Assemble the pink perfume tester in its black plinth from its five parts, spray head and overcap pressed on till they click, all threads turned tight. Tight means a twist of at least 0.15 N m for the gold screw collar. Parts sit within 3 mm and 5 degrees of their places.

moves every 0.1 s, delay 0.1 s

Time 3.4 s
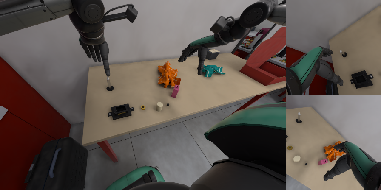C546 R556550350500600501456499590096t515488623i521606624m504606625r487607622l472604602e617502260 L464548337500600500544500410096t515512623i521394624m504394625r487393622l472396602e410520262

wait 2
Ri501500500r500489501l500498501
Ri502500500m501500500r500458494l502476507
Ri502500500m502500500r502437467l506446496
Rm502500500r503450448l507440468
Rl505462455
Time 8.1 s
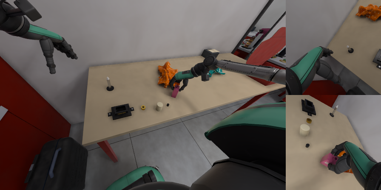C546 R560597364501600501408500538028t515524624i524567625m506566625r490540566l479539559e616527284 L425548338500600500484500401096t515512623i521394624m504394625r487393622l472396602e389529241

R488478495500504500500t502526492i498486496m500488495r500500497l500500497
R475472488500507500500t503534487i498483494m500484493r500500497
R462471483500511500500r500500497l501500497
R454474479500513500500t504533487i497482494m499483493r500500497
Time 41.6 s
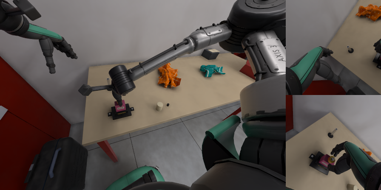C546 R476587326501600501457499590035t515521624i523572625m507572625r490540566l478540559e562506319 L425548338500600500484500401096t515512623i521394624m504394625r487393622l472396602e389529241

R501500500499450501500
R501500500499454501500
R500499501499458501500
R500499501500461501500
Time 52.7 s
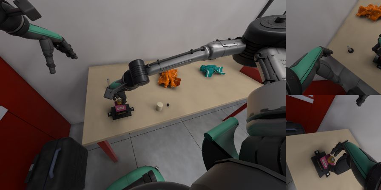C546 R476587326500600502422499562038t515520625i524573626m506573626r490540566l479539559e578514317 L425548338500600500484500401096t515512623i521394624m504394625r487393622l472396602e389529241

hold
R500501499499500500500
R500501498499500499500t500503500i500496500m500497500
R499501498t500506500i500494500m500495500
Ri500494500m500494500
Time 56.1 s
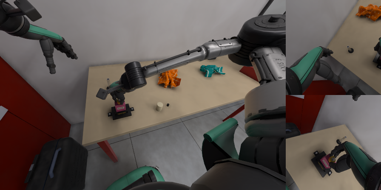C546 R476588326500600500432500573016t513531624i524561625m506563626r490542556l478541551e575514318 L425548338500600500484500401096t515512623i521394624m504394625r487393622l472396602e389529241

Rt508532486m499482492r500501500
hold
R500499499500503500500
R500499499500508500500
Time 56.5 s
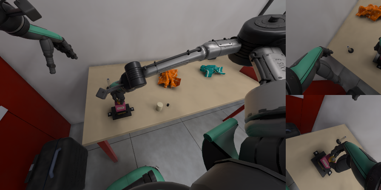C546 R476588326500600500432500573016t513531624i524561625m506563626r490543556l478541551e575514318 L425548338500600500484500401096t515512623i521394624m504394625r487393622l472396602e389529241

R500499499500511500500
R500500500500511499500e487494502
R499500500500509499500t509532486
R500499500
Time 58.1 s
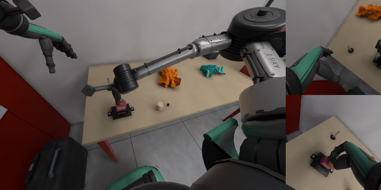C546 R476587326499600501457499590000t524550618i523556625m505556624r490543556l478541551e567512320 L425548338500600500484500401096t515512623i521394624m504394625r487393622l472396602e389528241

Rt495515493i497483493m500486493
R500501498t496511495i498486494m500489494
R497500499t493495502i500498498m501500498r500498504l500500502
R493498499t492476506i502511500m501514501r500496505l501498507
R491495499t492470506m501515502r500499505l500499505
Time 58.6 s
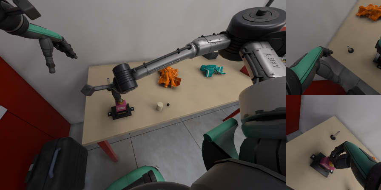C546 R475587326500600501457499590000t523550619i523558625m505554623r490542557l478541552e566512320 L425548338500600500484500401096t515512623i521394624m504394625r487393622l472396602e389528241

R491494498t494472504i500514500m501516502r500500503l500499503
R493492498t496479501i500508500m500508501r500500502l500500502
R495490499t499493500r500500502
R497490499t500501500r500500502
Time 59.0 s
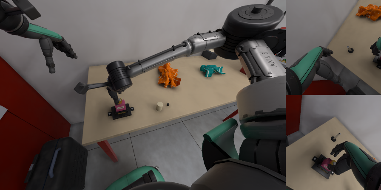C546 R471585326500600500457499590038t515519624i524572625m507572625r490540563l478540557e563511320 L425548338500600500484500401096t515512623i521394624m504394625r487393622l472396602e389528241

R498492500r500500502l500500501
R499496500r500500502
hold
Rl501499501
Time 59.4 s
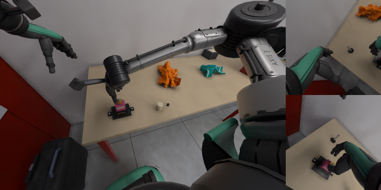C546 R470582326500600501457499590038t515520624i524573625m506573625r490540565l478540559e562510320 L425548338500600500484500401096t515512623i521394624m504394625r487393622l472396602e389528241

hold
R501500499
R506501499
R511503500
R515506501e515502498
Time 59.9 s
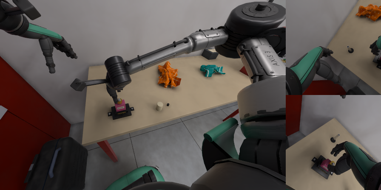C546 R472582326500600500457499590038t515520624i524573625m506573625r490540566l479539560e563510320 L425548338500600500484500401096t515512623i521394624m504394625r487393622l472396602e389528241

R516509501e513501497
R512511500e510504499
R505511500e503506501
R500505500
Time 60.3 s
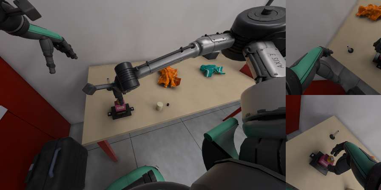C546 R477586326500600500457499590038t515520624i524573625m506573625r490540566l479539560e568512319 L425548338500600500484500401096t515512623i521394624m504394625r487393622l472396602e389529241

R500503500
R500500500
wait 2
Rt500504500i500496500m500495500
hold
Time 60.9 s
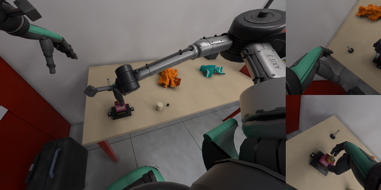C546 R477588326500600500457499590038t515520624i524573625m506573625r490540566l479539560e568513320 L425548338500600500484500401096t515512623i521394624m504394625r487393622l472396602e389529241

Rt500504500i500495500m500495500
Rt500504500i500495500m500495500
Rt500504500i500496500m500495500
Rt500504500i500495500m500495500
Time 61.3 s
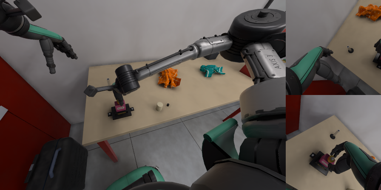C546 R477588326500600500457500590027t515525624i524567625m506567625r490540566l479539560e568513320 L425548338500600500484500401096t515512623i521394624m504394625r487393622l472396602e389529241

Rt500504500i500495500m500495500
Rt500504500i499500500m500495500
Rt500499500i500501500m500497500
Rt501512497i499493498m500495497r500500499l500500499
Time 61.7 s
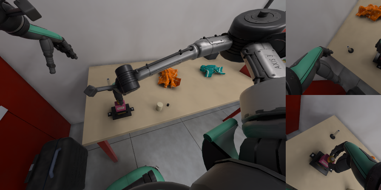C546 R477588326500600500457499590020t515528625i524565626m506562626r490540566l479539560e568513320 L425548338500600500484500401096t515512623i521394624m504394625r487393622l472396602e389529241

Rt502524491i498486496m499489494r500500497l500500497
Rt502525491l501500497
R500499500500503500500r500500497
R500499499500509500500t503522493i498486496r500500497l501501497
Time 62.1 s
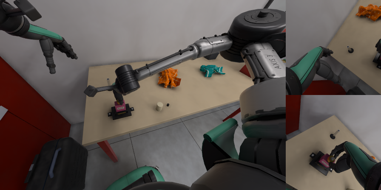C546 R477588326500600500457499590017t514530624i524564625m506560625r490540563l479539557e568513320 L425548338500600500484500401096t515512623i521394624m504394625r487393622l472396602e389529241

R499499499500514500500t504522493
R499500499500516500500t505524492i498486495m500489495r500500497l500500498
R499500499500516499500t505523492r500500497l500500498
R500499499500515499500t506525491l500500498
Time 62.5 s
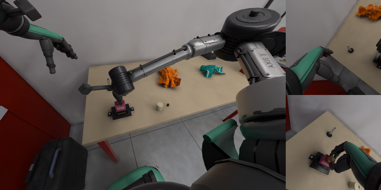C546 R477588326499600500474499597017t513530624i524562625m506561625r490540560l479539554e563513321 L425548338499600500484500401096t515512623i521394624m504394625r487393622l472396602e389529241

R500499499500511500500t507528489i498486495m500487494r500501498l500501498
R500500499500506500500t509531487i497485494m500485493
Rt510532486i497484494m499484492r499501499l500501499
Rr499501499l500501499
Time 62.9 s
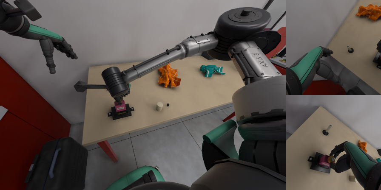C546 R476588326500600501487499599016t511530624i525562625m507561625r491541557l479540552e559513321 L425548338499600500484500401096t515512623i521394624m504394625r487393622l472396602e389529241

Rt511532487
hold
R500499500500501500500i495482493r500501499e498496499
R500499500500504500500
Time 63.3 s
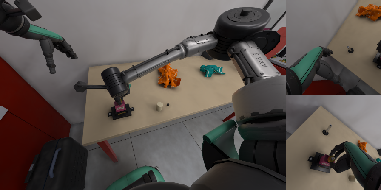C546 R476588326500600501487499599014t512532623i526563625m504560625r490542557l478541551e558513321 L425548338500600500484500401096t515512623i521394624m504394625r487393622l472396602e389529241

R500499500500508500500
R499499499500510500500
R499499499500510500500
Rt513531486i496481492m501486493r500501500
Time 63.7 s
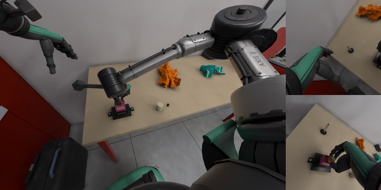C546 R476588326500600501497499600014t511532623i525563625m504559624r490542556l478541551e556512321 L425549338500600500484500401096t515512623i521394624m504394625r487393622l472396602e389529241

hold
Ri496479492m501489495
hold
Rt509529487i496477491m501494497
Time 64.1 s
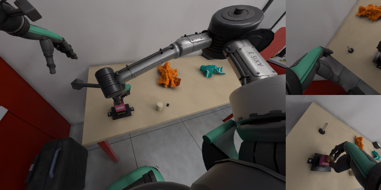C546 R476588326500600501500499600012t514533623i524565626m505555623r490543556l478541551e554512322 L425548338499600500484500401096t515512623i521394624m504394625r487393622l472396602e389529241

R499500500t505515495i498487496m500497498
R499500500499501500500t499500500i500499500m499500500
R499499500t499499500i499501500m499501500
Rt500499500i499501500m500502500
Rt501498500i499502500m500502500
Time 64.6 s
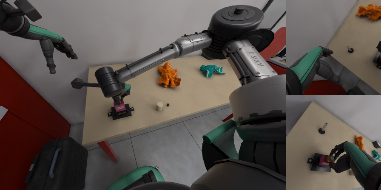C546 R476587326500600500501500600015t513531623i525567626m505556623r490543556l478541551e554512322 L425548338500600500484500401096t515512623i521394624m504394625r487393622l472396602e389529241

Rt501498500i500502500m500503500
Rt501491500i500507499m500513501r500498503l500500502
Rt501491501i500507499m501518502r500497504l500499503
R500496500i499504500m501516502r500498506l500498506
R500489500i499500500m501507501r500499505
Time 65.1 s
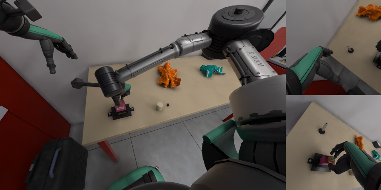C546 R476587326500600500501500600032t514523624i525573625m505568624r490541559l478541553e554512322 L425548338500600500484500401096t515512623i521394624m504394625r487393622l472396602e389529241

R508483501500497500500m501500500r500500504l500500503
R520483504500491500500l501500502
R532490507500486500500m500498500r500500502e551498490
R540500509500482500500r500500502e562507485
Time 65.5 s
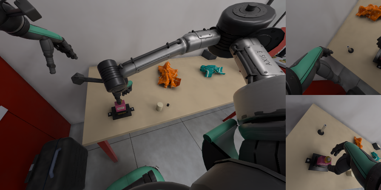C546 R480582327500600500496500600038t515520624i524573626m506574625r490540564l478540558e561511320 L425549338500600500484500401096t515512623i521394624m504394625r487393622l472396602e389529241

R543507509500481500500t500504500i500496500m500496501l500500501e567516480
R544511508500481500500i500498500m500499500e568523473 Le500503500
R543510508500481500500t501515497i499493498m500494498r500500498l500500499
R543511507500480500500t500503499i500498499m500498499r499500500l500500501
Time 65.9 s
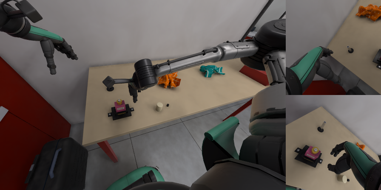C546 R496584330500600500471500596033t515523624i524571626m506571625r490540566l479539559e586516313 L425549339500600501484500401096t515512623i521394624m504394625r487393622l472396602e389529241

R543509509501480500500t501510498i500494499m500494499r500500498l500500499
R544510509500480500500t500494501i501502501m500501501r500500501l500500501
R544510509500481500500
R544511509500481500500i500503501
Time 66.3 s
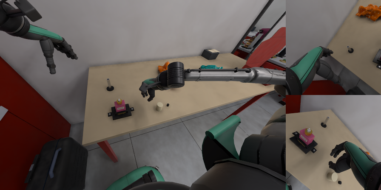C546 R513588334500600501446499584020t516532623i524566624m506567624r490540565l478539559e610530294 L425549338500600500484500401096t515512623i521394624m504394625r487393622l472396602e389529241

R543511509500480500500
R543511510500480500500
R542514509500481500500
R541520509501482499500
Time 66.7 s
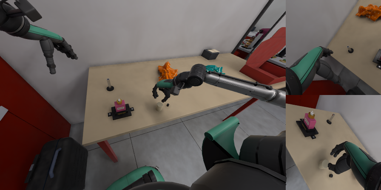C546 R530593337500600500426500567029t515525624i524569625m506569625r490540566l478539560e619541275 L425549338500600500484500401096t515512623i521394624m504394625r487393622l472396602e389529241

R534523507501484499500
R523521505500489500500
R513514502500494500500
R505506501
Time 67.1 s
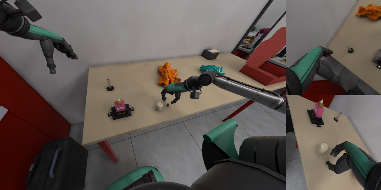C546 R544601340500600501413500550029t515525624i524569625m506569625r490540566l478539560e621543267 L425549338500600500484500401096t515512623i521394624m504394625r487393622l472396602e389529241

R501501500
hold
hold
R500502500
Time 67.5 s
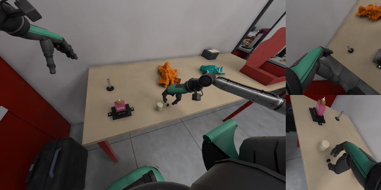C546 R545603341500600501413500548029t515525624i524569625m506569625r490540566l478539560e621543267 L425549338500600500484500401096t515512623i521394624m504394625r487393622l472396602e389529241

R500506500
R500511500
R500513499t500501501i500497500m500498501
R500512499t500504501i500495500m500496501
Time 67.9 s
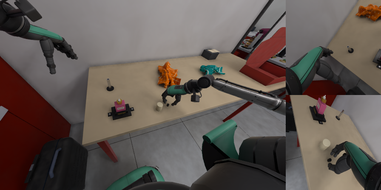C546 R545606341500600501413500548029t515525624i524569625m506570625r490540566l478539560e621543268 L425549338500600500484500401096t515512623i521394624m504394625r487393622l472396602e389529241

R500508500i500495500m500495500
R500504500t500506500i500494500m500494500
Rt500506500i500494500m500494500
Rt500506500i500494500m500494500
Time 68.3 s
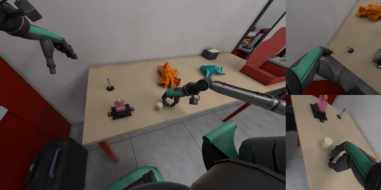C546 R545609340500600501412500548018t515530625i524562626m506563626r490540566l478539560e621542268 L425549338500600500484500401096t515512623i521394624m504394625r487393622l472396602e389529241

Rt500505500i500494500m500494500
Rt499506500i500494500m500494500
Rt499502500i500494500m500494500
Rt500505498i499498499m500498498
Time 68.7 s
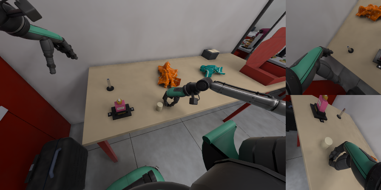C546 R545609340500600501412500548007t515535625i524556626m506557627r490540566l478539560e621542268 L425549338500600500484500401096t515512623i521394624m504394625r487393622l472396602e389529241

Rt501511496i499496498m500496497r500500498l501500498
Rt502518494i498495497m500494496r500500497
Rt502517494i498493497m499492496r500500497l501500497
R500498500i498492497m499491496r500500497
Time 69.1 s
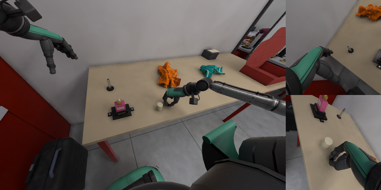C546 R545609340500600501412500548005t515537624i524555626m507557626r490540564l479539558e621542268 L425549338500600500484500401096t515512623i521394624m504394625r487393622l472396602e389529241

R499492500500499499500r500500497l501500498
R497484499500498499500r500500497l500500498
R489472497500495500500r500500497l500500498
R479463496499491500500
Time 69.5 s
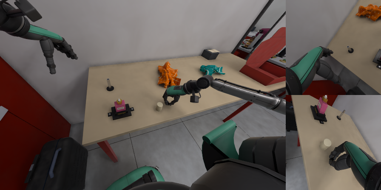C546 R545605340501600501412500547004t516537624i524555626m506557626r490540560l479539555e621542268 L425549338499600500484500401096t515512623i521394624m504394625r487393622l472396602e389529241

R468463494499486500500r500501497l500501498
R460470492500483500500
R457478491500481501500
R456482491500481501500t501515495r500501499l500501498
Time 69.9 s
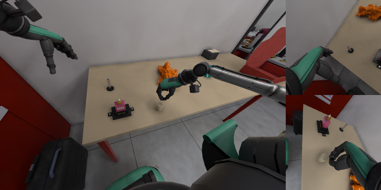C546 R531591338501600501404500529004t516537624i524555626m506557626r490541557l478540553e619539276 L425549338499600500484500401096t515512623i521394624m504394625r487393622l472396602e389529241

R457485491499481501500
R456486490499481500500
R456486491500481500500r499501499
R456485490500480501500
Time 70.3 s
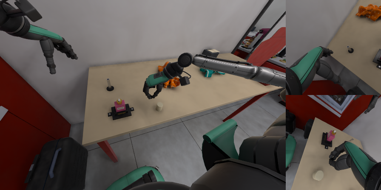C546 R514585334501600501400501502004t516537624i524555626m506557625r490541557l478541551e611532292 L425549338499600500484500401096t515512623i521394624m504394625r487393622l472396602e389529241

R456485491500480501500e467480535
R456485491500481501500e464479533
R456485491500481501500e461481530
R457486490500481501500e459485527
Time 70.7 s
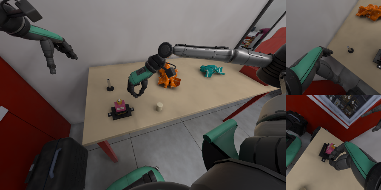C546 R496579330500600501403500475004t516537624i524555626m506557625r490542556l478541551e598524307 L425549338499600500484500401096t515512623i521394624m504394625r487393622l472396602e389529241

R457486491500481501500e457488525
R459488492500482501500e457492520
R471498493500487501500e469497514
R484507496500493501500
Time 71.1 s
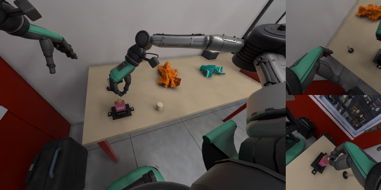C546 R479574327500600500413500451004t516537624i524555626m506557625r490542556l478541551e580518316 L425548338499600500484500401096t515512623i521394624m504394625r487393622l472396602e389529241

R495508499
hold
hold
hold
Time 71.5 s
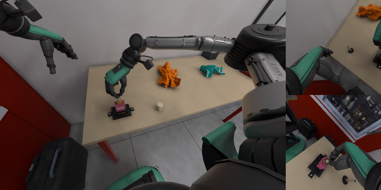C546 R477577326499600500415499448004t516537624i524555626m506557625r490542556l478541551e575519319 L425549338499600500484500401096t515512623i521394624m504394625r487393622l472396602e389529241

hold
R500501500499500500500
R500503500497500500500t500515494r500501500
R500505500
R500507500
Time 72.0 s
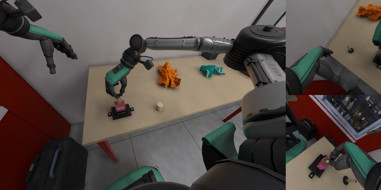C546 R477578326499600498414498448004t515537624i524555626m506557625r490542556l478541551e575519319 L425549338500600500484500401096t515512623i521394624m504394625r487393622l472396602e389529241

R500509500
R500509499
R500508499
R500506499
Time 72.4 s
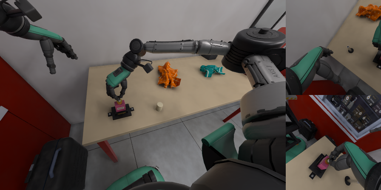C546 R477581326499600498415498448004t515537624i524555625m506557625r490543556l478541551e575521319 L425549338500600500484500401096t515512623i521394624m504394625r487393622l472396602e389529241

hold
hold
R500503500500500500500
hold
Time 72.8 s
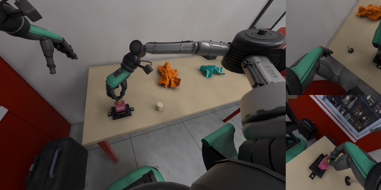C546 R476581326499600498415498448004t515537624i523555625m506556625r490543556l478541551e575521319 L425549338499600500484500401096t515512623i521394624m504394625r487393622l472396602e389529241

hold
R501505500
R501507500
R500509500
